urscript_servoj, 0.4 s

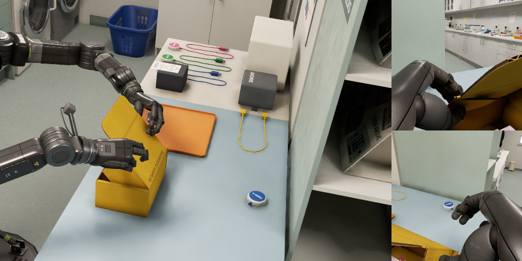R joints 88 54 -67 91 94 -39 30, 624 -178 1062, 17 66 -73, 93 14 34, 57, tips 15 11 125, 24 82 125, 6 83 125, -10 39 64, -22 40 58. L joints 82 42 -72 98 55 -27 69, 618 31 1019, 22 -74 -63, -90 9 -42, 2, tips 14 -40 123, 23 -55 124, 4 -59 124, -10 -42 56, -22 -42 51. Torso joints 222. Base. Camera 925 -1277 1853, -11 85 -52, 97 19 12
servoj([1.5446, 0.9479, -1.1703, 1.5834, 1.6458, -0.6877, 0.5248]) # right
rq_move(104) # right
set_thumb([0.015, 0.011, 0.125]) # right
set_index([0.024, 0.082, 0.125]) # right
set_middle([0.006, 0.083, 0.125]) # right
set_ring([-0.010, 0.039, 0.064]) # right
set_little([-0.022, 0.040, 0.058]) # right
servoj([1.4360, 0.7260, -1.2571, 1.7074, 0.9573, -0.4664, 1.1981]) # left
rq_move(249) # left
set_thumb([0.014, -0.040, 0.123]) # left
set_index([0.023, -0.055, 0.124]) # left
set_middle([0.004, -0.059, 0.124]) # left
set_ring([-0.010, -0.042, 0.056]) # left
set_little([-0.022, -0.042, 0.051]) # left
set_torso([0.222])
set_base([0.000, 0.000, 0.0000])

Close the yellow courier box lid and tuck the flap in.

servoj([1.8579, 0.6835, -1.3390, 1.6049, 1.2897, -1.0599, 1.0322]) # right
set_ring([-0.010, 0.040, 0.066]) # right
set_little([-0.021, 0.039, 0.060]) # right
servoj([1.4397, 0.7238, -1.2607, 1.7069, 0.9645, -0.4729, 1.1969]) # left
rq_move(255) # left
set_thumb([0.017, -0.064, 0.112]) # left
set_index([0.021, -0.045, 0.120]) # left
set_middle([0.005, -0.044, 0.117]) # left
set_ring([-0.010, -0.043, 0.056]) # left
set_little([-0.021, -0.042, 0.052]) # left
set_torso([0.221])
set_base([0.000, 0.000, -0.0003])
